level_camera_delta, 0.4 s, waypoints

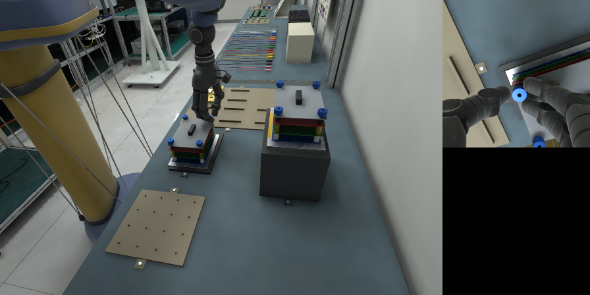R -65 430 730, 0 100 1, -58 1 -81, 15, tips 0 -19 177, 15 18 179, -15 19 178. Base. Camera 538, -4 62 78, 100 7 0

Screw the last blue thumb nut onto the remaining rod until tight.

R497500501500412500499t500500500i500500500m500500500 B500500500
